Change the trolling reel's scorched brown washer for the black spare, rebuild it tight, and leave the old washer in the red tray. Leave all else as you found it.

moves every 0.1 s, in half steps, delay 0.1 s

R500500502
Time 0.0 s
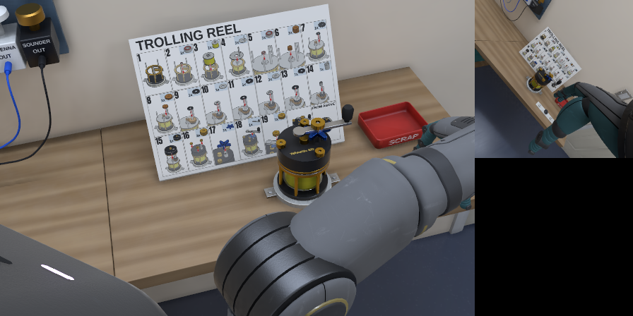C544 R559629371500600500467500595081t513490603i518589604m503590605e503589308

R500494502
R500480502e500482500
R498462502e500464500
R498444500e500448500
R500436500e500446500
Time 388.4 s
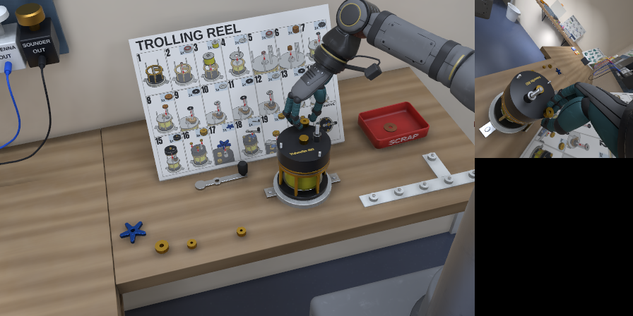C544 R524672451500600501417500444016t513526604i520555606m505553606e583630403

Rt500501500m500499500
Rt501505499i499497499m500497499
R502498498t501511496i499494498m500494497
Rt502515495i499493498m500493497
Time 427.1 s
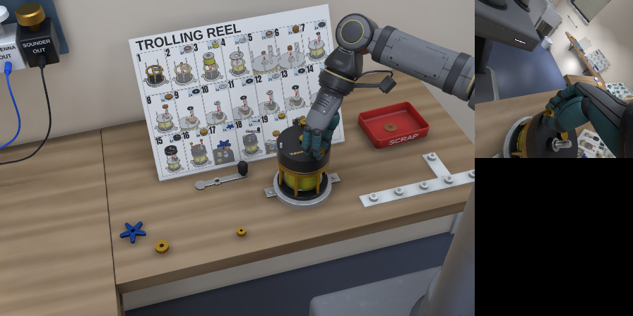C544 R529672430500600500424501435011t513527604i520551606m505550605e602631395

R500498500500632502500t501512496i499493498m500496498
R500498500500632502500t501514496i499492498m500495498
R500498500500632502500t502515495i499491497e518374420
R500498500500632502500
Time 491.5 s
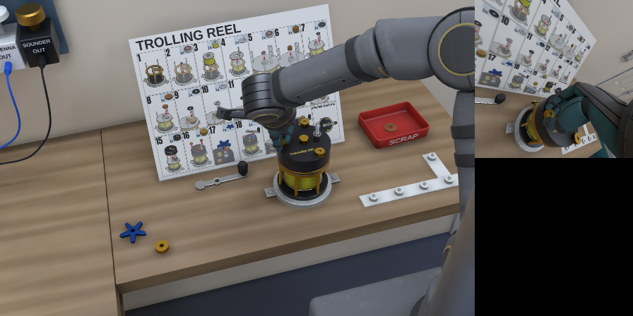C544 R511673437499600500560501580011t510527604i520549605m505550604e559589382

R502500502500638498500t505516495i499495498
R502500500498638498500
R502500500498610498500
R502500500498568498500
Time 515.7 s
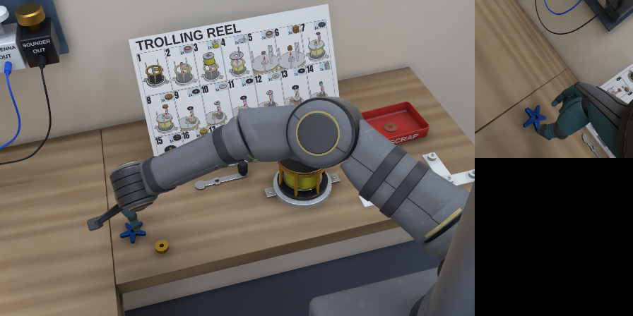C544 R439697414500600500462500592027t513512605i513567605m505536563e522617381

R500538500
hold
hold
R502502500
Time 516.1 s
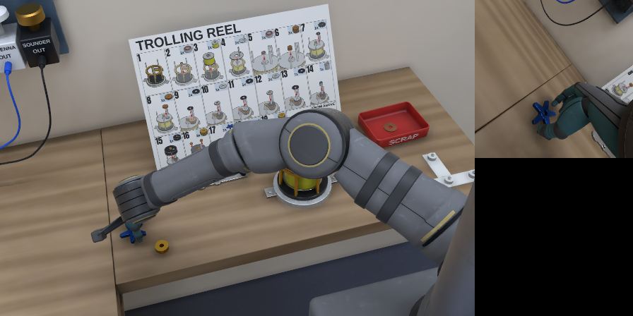C544 R438704414500600500462500593027t513512605i513567605m505536563e520621381

Rt500503500i500497500
Rt500508500i500492500
Rt500512500i500488500
Rt500511500i500489500
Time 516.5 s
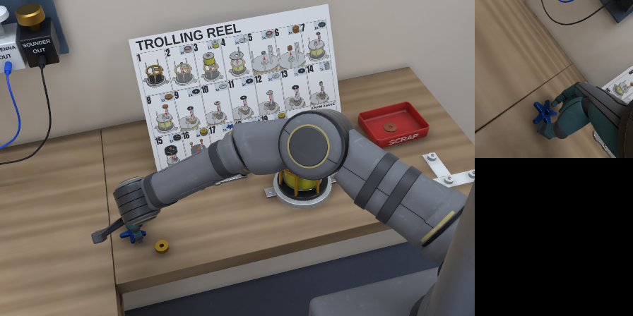C544 R438705414500600500462500593021t513516605i513562605m505536563e520621381

Rt500511500i501489500
Rt500503499i500497499m500500499
Rt500506498i501494498m500500498
Rt501510496i502490496m500500497
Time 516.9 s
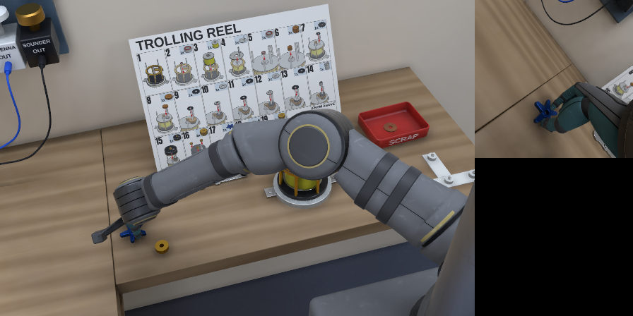C544 R438705414500600500462500593010t513523605i513555605m505536562e520621381

hold
Rt501512497i501488497m500500497
Ri501489497m500500497
hold
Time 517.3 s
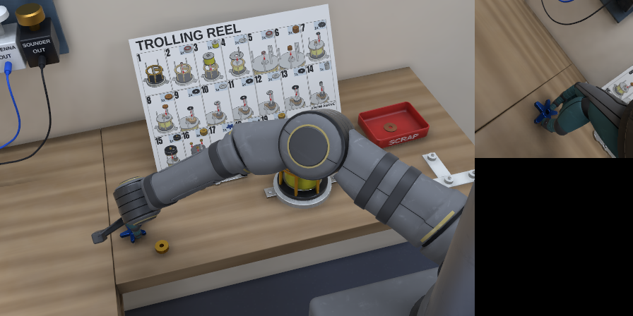C544 R438705414500600500462500593009t513524604i513554605m505537560e520621381

Rt501513497i502488497m500500497
hold
Ri502487496m500500497
R502490502t502514496i502486496
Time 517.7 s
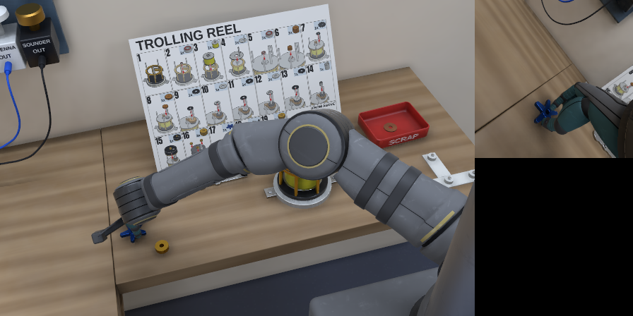C544 R438705414500600500462500593009t513525604i513554605m505537556e520621381

R504474501m500500498
R519454507e524468513
R545438514
R570428524t501514496m500501499
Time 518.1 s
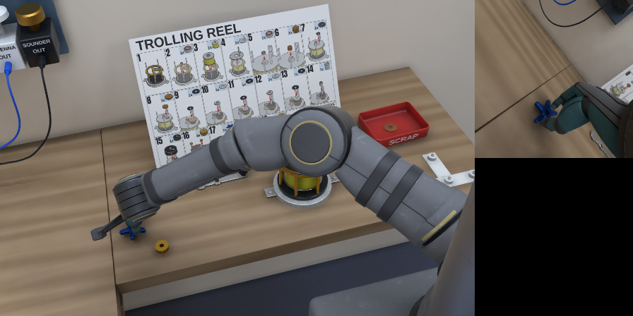C544 R440700414500600500462500593008t513525604i513554605m505537554e524617382

R589424527
R600422531
R604422531
R606420533
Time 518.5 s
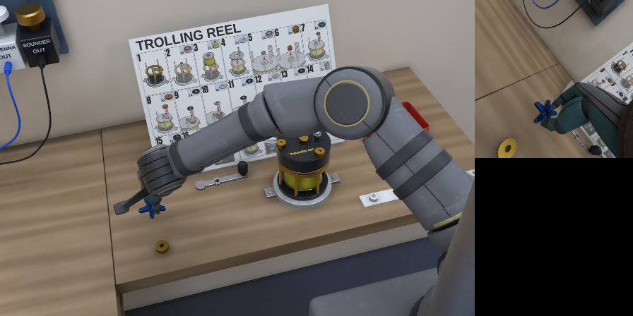C544 R454688419499600500462499593009t513525604i513554605m505538553e537601384

R606422533498498498500e593424484
R606422533e593430476
R606422533e590436466
R606422533e584440455
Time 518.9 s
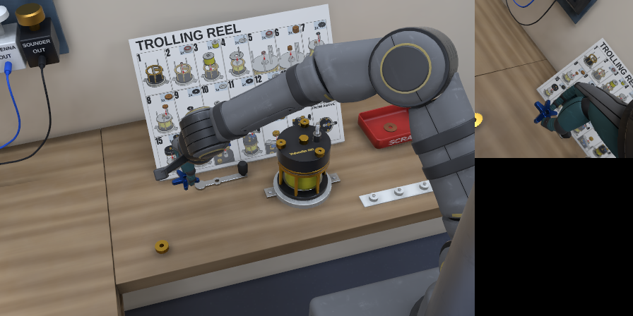C544 R469676423499600500462500592009t513525604i513554605m505538553e549591381

R604422533e579444446
R606426535e572452441
R611436536e565458438
R617452537e560466438
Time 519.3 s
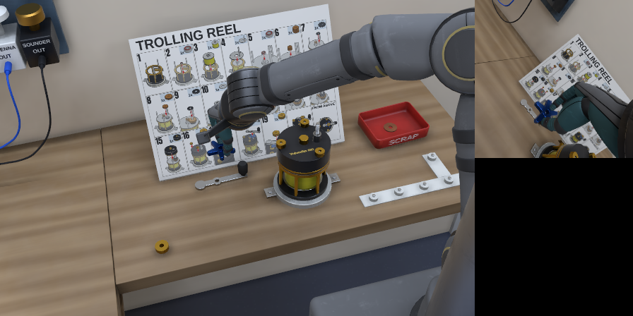C544 R489662429500600500461500592009t513525604i513554605m505538553e565580370

R623472538e552474446
R625486540500498500500e550482454
R627496539e550490466
R625498540e553498476
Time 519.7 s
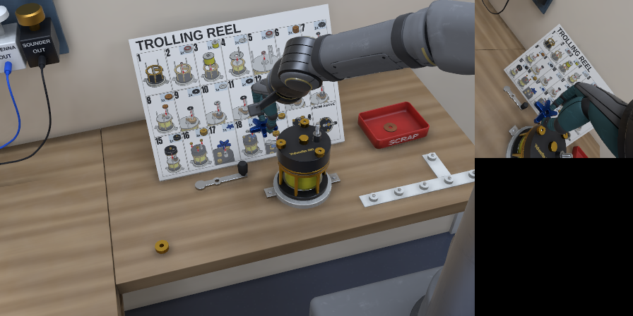C544 R507657435500600500461500592009t513525604i513554605m505538553e572577363

R619500537e558504485
R596506530
R560520519
R526524508
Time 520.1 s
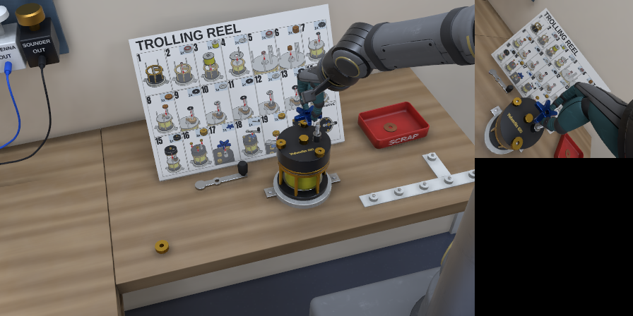C544 R528658441499600500461500592009t513525604i513554605m505538553e582577360

R507518503
hold
hold
hold
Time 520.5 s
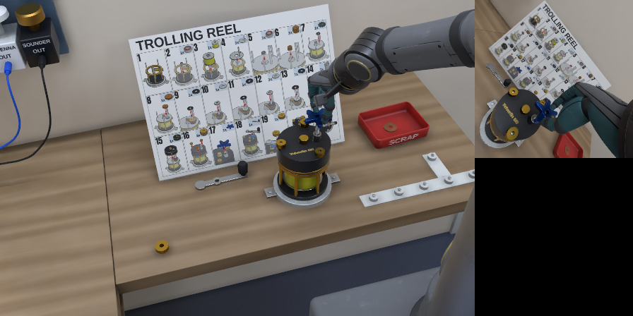C544 R530661441500600500461500592009t513525604i513554605m505538553e582577361

hold
hold
hold
R500502500
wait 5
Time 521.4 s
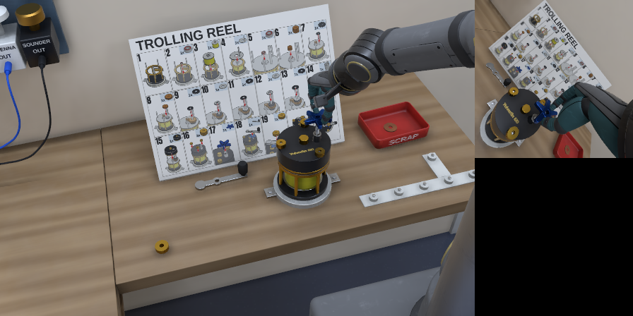C544 R530661441500600500461500592009t513525604i513554605m505538553e581577361

hold
R502502502
R502504502
R502508500
R502510500
R502512500
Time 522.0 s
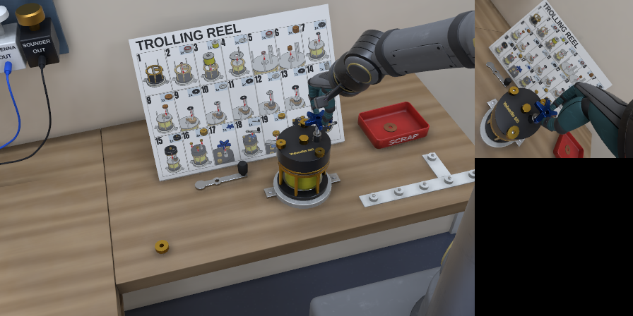C544 R530662441500600500461500592009t513525604i513554605m505538553e581577361

R502512502
hold
R500504502
R500502500
